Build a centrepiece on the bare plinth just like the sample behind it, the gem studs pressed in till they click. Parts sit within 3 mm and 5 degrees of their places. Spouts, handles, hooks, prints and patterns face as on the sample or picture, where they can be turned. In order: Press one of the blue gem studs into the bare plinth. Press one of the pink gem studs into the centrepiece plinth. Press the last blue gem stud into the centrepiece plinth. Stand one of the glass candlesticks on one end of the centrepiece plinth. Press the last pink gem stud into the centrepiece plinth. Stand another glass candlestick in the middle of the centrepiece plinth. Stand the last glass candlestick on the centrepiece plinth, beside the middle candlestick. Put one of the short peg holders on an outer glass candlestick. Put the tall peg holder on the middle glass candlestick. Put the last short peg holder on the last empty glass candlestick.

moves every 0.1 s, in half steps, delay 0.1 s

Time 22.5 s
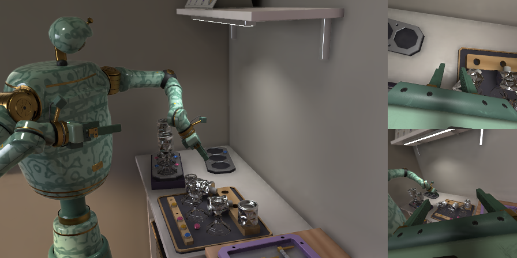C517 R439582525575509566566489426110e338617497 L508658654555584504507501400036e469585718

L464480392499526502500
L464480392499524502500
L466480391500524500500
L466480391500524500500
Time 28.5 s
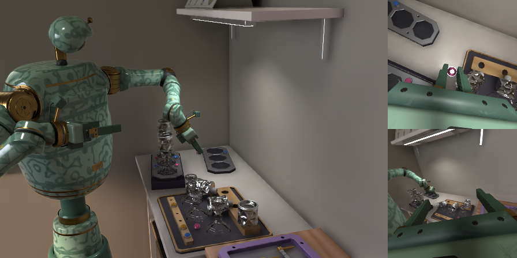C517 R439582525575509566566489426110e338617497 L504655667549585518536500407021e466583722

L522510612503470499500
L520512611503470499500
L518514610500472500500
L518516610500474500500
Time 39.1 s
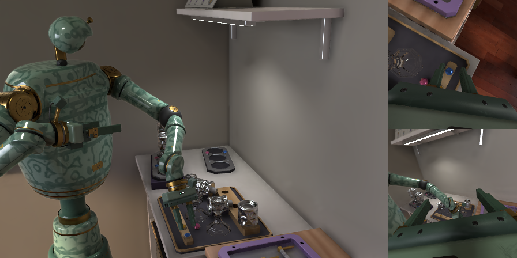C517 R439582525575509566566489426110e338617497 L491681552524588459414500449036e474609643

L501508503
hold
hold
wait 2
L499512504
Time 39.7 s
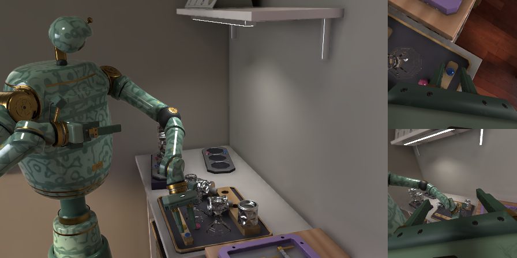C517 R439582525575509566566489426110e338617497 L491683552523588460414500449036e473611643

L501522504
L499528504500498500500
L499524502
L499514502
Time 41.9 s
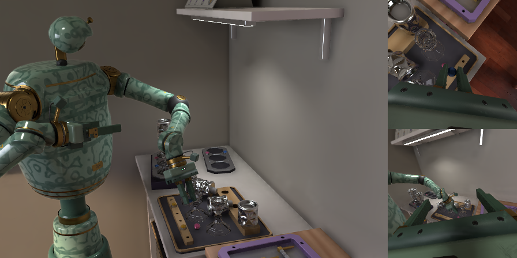C517 R439582525575509566566489426110e338617497 L494662574532588465427500432021e482601665

L515448601502472501500
L516456605502470501500
L515464607502470501500
L516470610502468501500
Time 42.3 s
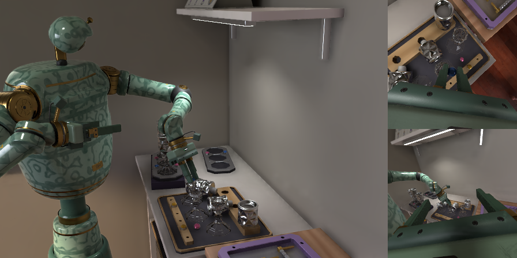C517 R439582525575509566566489426110e338617497 L497653595538588472442499419021e483594682

L517478614502468501500
L516486616502468501500
L514494615502468501500
L514502615502468501500
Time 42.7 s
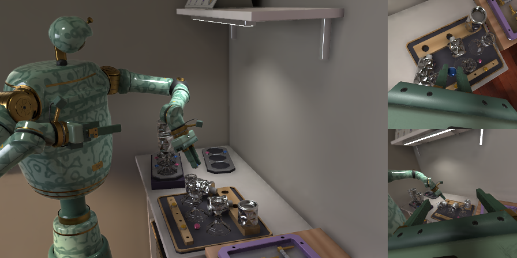C517 R439582525575509566566489426110e338617497 L500649619543588481461499408021e479590701

L514508615502468501500
L514508615500468500500
L514508615500468500500
L514508615502468501500
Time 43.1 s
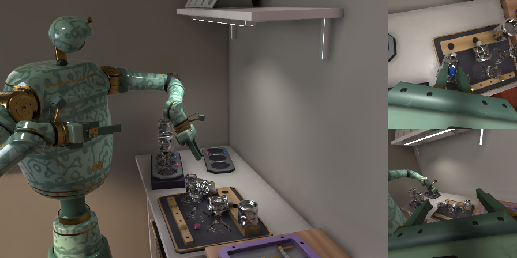C517 R439582525575509566566489426110e338617497 L503651642546588491483499401021e469587718

L514508615502468501500
L513508613500468500500
L513508615501468498500
L513508615503468499500
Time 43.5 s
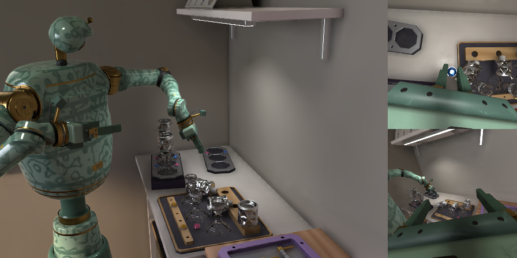C517 R439582525575509566566489426110e338617497 L506653663547588501503499400021e460584728

L513508615502468501500
L513508613500468500500
L513508613500468500500
L511508612500468500500
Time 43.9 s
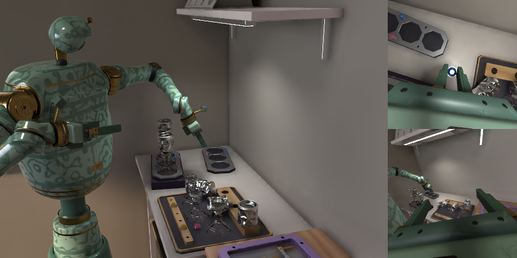C517 R439582525575509566566489426110e338617497 L509655690545588513528499404021e447578738

L511510612502470501500
L510520605502472501500
L508532596500472500500
L507548581501476498500
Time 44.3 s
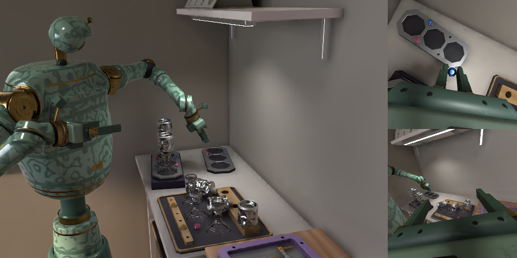C517 R439582525575509566566489426110e338617497 L511659712541589522548500412021e441575741

L506562566501482498500
L503572546502488501500
L503574529500492500500
L502570513
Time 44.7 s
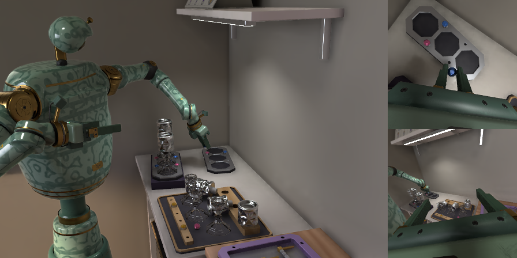C517 R439582525575509566566489426110e338617497 L512674722539588527557500418021e445578739

L499562504
L497548501
L498532499
L498516499
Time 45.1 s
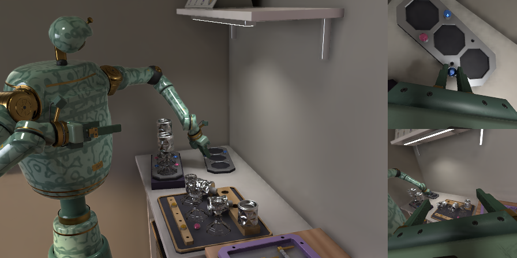C517 R439582525575509566566489426110e338617497 L512684723539588527557500418021e449582736

hold
hold
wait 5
L512502508
L522506516
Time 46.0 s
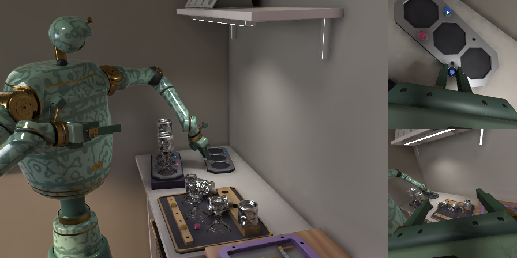C517 R439582525575509566566489426110e338617497 L512685723539588526557500418021e450583735

L523510519
L516514514
L508514507
L503514503
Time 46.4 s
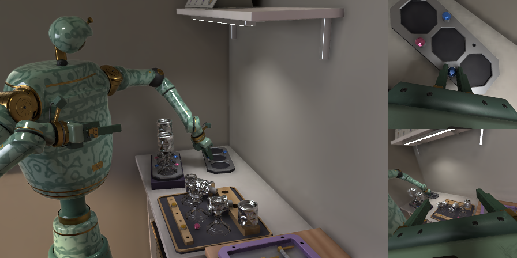C517 R439582525575509566566489426110e338617497 L517687726539588526557500418021e451585734

L499516502
L499518502
L501520503
L501528503
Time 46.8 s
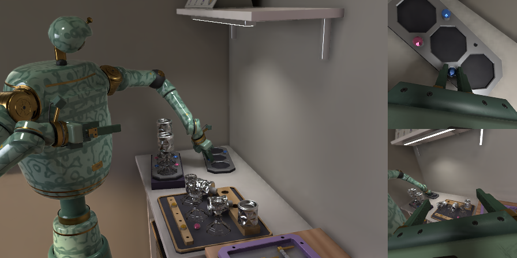C517 R438582524575509566566489426110e338617497 L517689727540588527557499418021e453587733

L501528503
hold
hold
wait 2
L501518503
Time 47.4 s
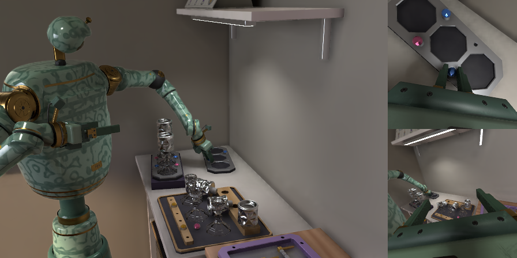C517 R438583524575509566566489426110e338617497 L517690726540588527557499418021e453587733

L501510503
L499500502
L499494502
L499492502
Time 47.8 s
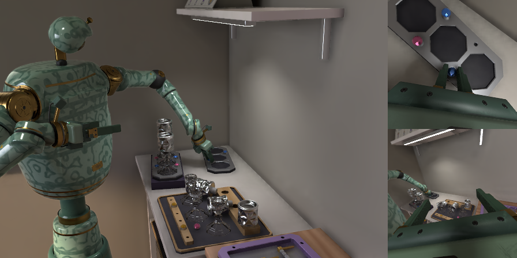C517 R439582525575509566566489426110e338617497 L517690727539588526557500418021e452587733

hold
hold
hold
hold
L500502500
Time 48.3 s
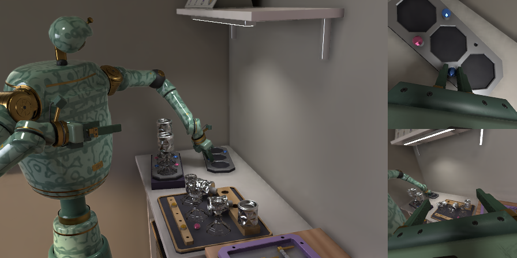C517 R439582525575509566566489426110e338617497 L517689727539588526557500418021e452586733

L500504500500500500512
L498504499
L498502499
hold
hold
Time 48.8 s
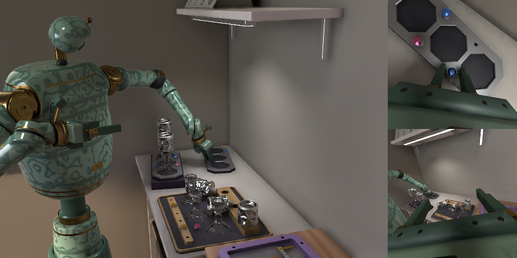C517 R439582525575509566566489426110e338617497 L517690727539588526557500418033e453587733

hold
L500482500
L499458497
L500430487501502498500
L502416471501508498503
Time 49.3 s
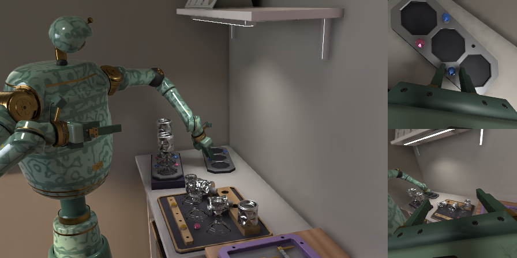C517 R439582525575509566566489426110e338617497 L517682726539588526556500417033e450583736

L501422443501514498500
L504440417499522497500
L504462398499526497500
L503478391499528497505
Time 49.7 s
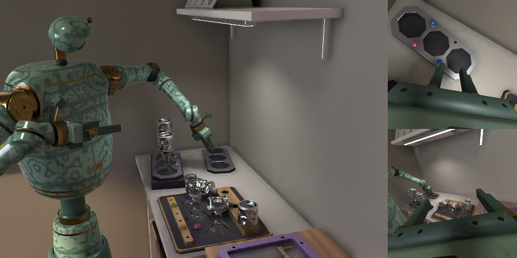C517 R439582525575509566566489426110e338617497 L517669710544587520544499410036e448579737

L502486386499528496500
L504486387499528496500
L502486386499528496500
L502486386499530496505
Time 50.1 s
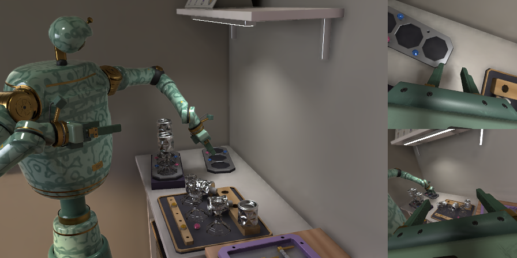C517 R439582525575509566566489426110e338617497 L518666687550586511526498403041e454584733

L502486386499530497500e540522465
L501486388499528497500e544518460
L501486388499528496500
L499486387499528496505
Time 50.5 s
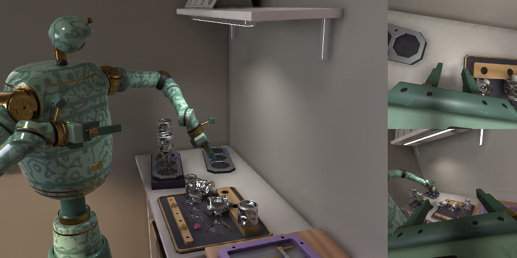C517 R439582525575509566566489426110e338617497 L518663663553585500505497400046e463588725

L500486386499530497500
L500484386497530497500
L501484388498528495500
L499486387499528496505
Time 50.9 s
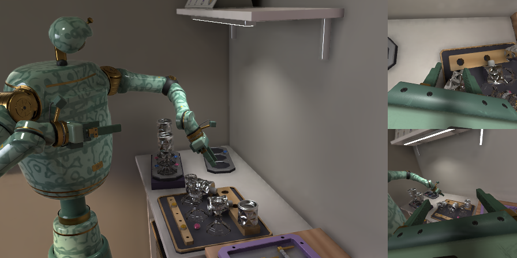C517 R439582525575509566566489426110e338617497 L518660640554583488484497401051e471593713

L499486387499528496500
L499484387499528496500
L499484387499530496500
L499484387499530497505e529502425
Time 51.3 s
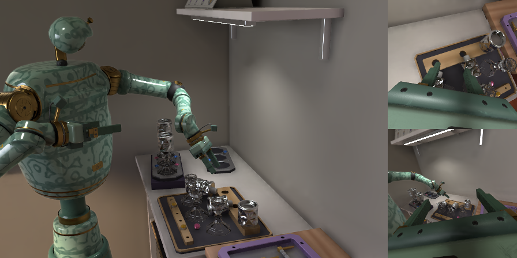C517 R439582525575509566566489426110e338617497 L518657616553582478464498407056e478596698

L498484387497528497500e525500424
L498486387498528495500
L497486389499530496500
L497486389499530496505
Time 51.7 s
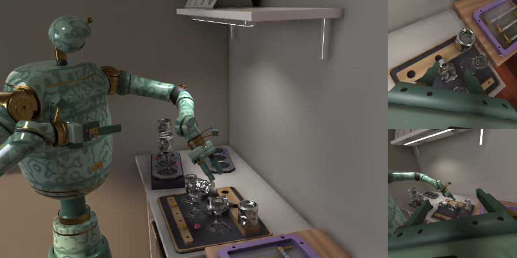C517 R439582525575509566566489426110e338617497 L518655595550580468448499415061e482596686

L497486389497528497500
L497494395497526497500
L498516423499520497500
L499540455499512497500
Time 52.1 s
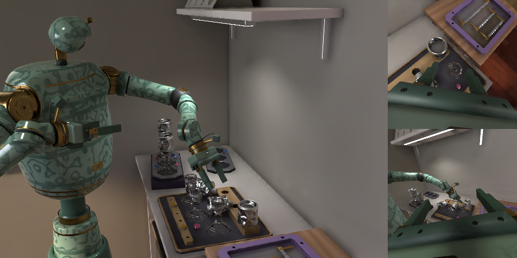C517 R439582525575509566566489426110e338617497 L518654571544579458431500427066e483597665

L500544483
L501534498
L501518503
hold
